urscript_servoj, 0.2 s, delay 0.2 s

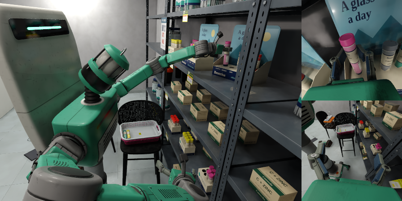R joints 138 46 23 116 24 -50 75, 417 -168 1233, -13 93 -35, 97 4 -25, 116. L joints 122 38 87 72 30 75 63, 725 454 1600, 81 58 -6, 58 -82 -4, 26. Torso joints 468. Base. Camera 365 -705 1742, -8 91 -40, 100 9 1
servoj([2.4172, 0.7995, 0.4088, 2.0176, 0.4211, -0.8674, 1.3153]) # right
rq_move(0) # right
servoj([2.1218, 0.6698, 1.5151, 1.2629, 0.5185, 1.3153, 1.1021]) # left
rq_move(198) # left
set_torso([0.468])
set_base([0.000, 0.000, 0.0000])

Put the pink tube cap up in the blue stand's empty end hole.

servoj([2.1248, 0.6377, 1.5297, 1.1754, 0.5968, 1.3113, 1.0342]) # left
rq_move(255) # left
set_base([0.000, 0.000, -0.0001])
